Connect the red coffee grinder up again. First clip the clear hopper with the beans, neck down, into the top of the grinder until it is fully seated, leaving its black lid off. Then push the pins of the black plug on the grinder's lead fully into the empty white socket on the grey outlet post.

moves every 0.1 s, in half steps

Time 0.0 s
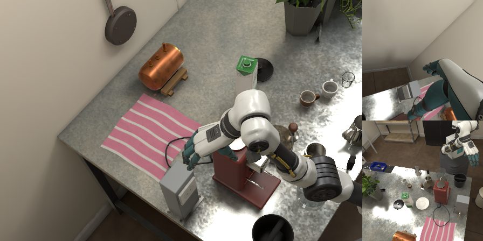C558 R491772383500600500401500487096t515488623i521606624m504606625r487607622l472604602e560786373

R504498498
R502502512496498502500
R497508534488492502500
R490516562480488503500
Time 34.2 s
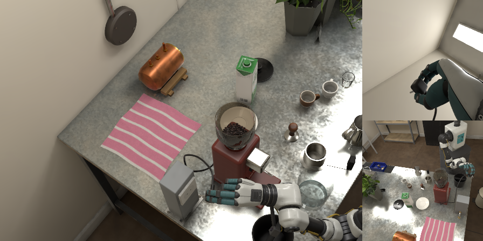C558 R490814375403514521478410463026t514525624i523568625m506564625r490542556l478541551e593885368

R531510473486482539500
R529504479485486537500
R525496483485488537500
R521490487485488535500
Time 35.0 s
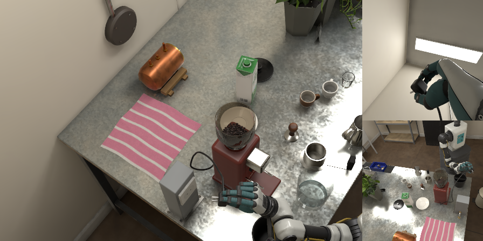C558 R497811373405470510529405489026t514525624i523568625m506564625r490542556l478541551e604888366

R502474512471498535500
R497476514469500533500
R493480514471500527500
R494486510477500519500
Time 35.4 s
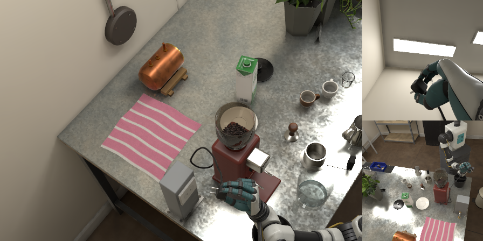C558 R496806376413454518548413508026t514525624i523568625m506564625r490542556l478541551e598886362

R498492504488500510500
hold
hold
hold
Rt502527491i499487496m500487495r500501500l500501500
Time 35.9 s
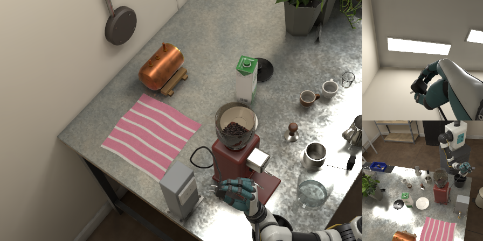C558 R496806377414453520550414512026t514525624i523568625m506564625r490542556l478541551e596885360

R502496498502500502500
R500496498
hold
hold
hold
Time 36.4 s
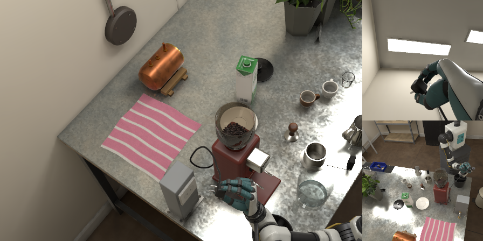C558 R496806377415452519551415511026t514525624i523568625m506564625r490543556l478542551e596885361

R502494500496500504500
R498494504490500510500
R490494510477500515500
R481498515467500521500
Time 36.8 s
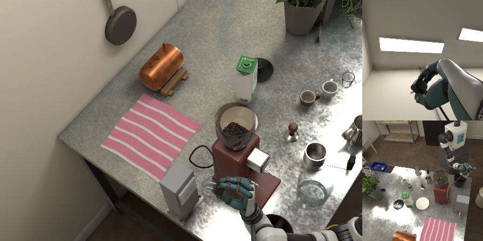C558 R495805379418448525557420520026t513525624i523568625m506564625r490543556l478542551e593883359

R473506519459500522500t504527491
R469516519455500518500
R465526519453498514500
R465538517453498512500
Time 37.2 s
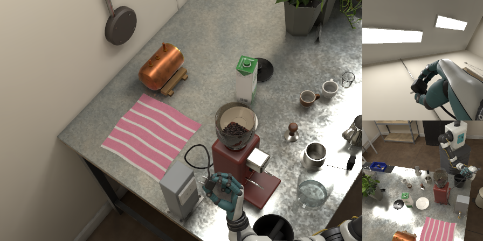C558 R488810384424449541565438543026t513525624i523568625m506564625r490543556l478542551e584878355

R463552513452500510500
R462564510452500506500
R462578508452502502500
R468590507452504498500
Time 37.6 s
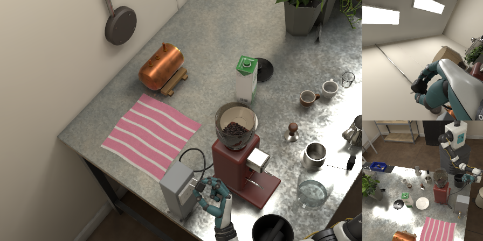C558 R480826387426463557568458560026t513525624i523568625m506564625r490543556l478542551e576872352

R478598505454504494500
R486602505456506490500t506527491
R494602508462508489500
R500596510468510489500
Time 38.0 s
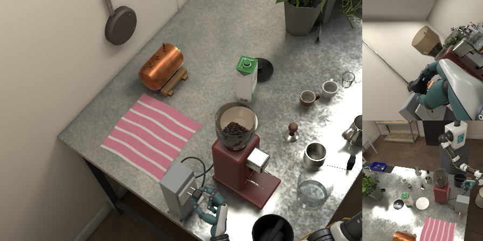C558 R477848389428485568569472567026t514525624i523568625m506564625r490543556l478542551e573869351

R504586512474510489500
R503570514480510489500
R503554514486508491500
R504536512492506494500
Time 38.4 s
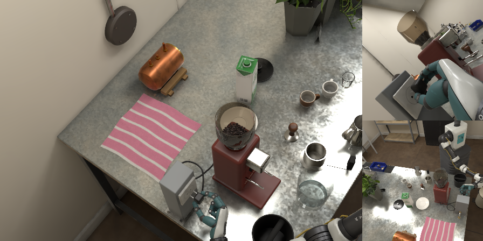C558 R477863393432499573571475566026t514525624i523568625m506564625r490543556l478542551e571868354

R504518506
R504504500498500498500
R504496498
hold
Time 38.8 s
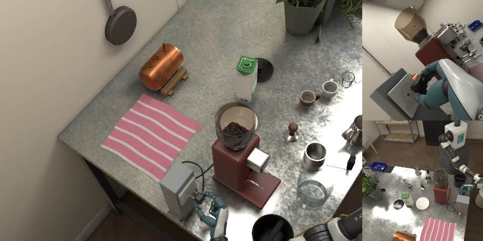C558 R477864393432501573571475566026t514525624i523568625m506564625r490543556l478542551e571868354

hold
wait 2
R500496500
hold
hold
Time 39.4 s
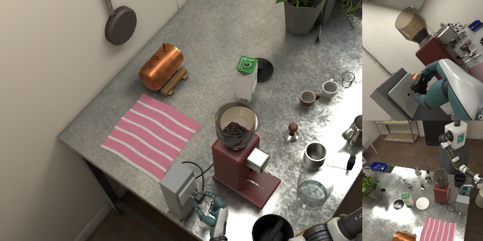C558 R477865394432501573571475566026t514525624i523568625m506564625r490543556l478542551e570868355

hold
hold
R498496502496502500500
R494498508
R490498510496500500500
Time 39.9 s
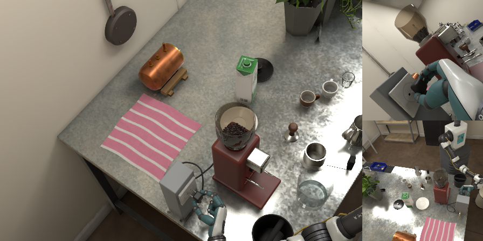C558 R476865395433502574571476566026t514525624i523568625m506564625r490543556l478542551e569866355

R492500508
R492494506
R494494506
R496496506
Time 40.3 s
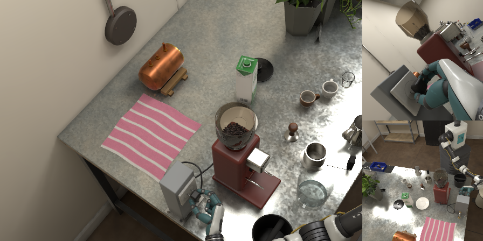C558 R474865396432503574571477566026t514525624i523568625m506564625r490543556l478542551e567865356

R500496504
hold
hold
R496496506
R492496510
